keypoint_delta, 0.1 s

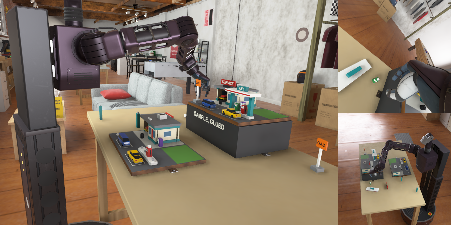R 169 201 1165, 3 98 -18, 98 1 20, 15, tips 12 20 104, 13 58 105, 5 37 62, -8 34 56, -18 33 50. Base. Camera 1187, 1 25 97, 100 -3 0

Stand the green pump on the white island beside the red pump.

R531526512497498495490497481t500500500i500500500m500500500r500500500l500500500 B500500500
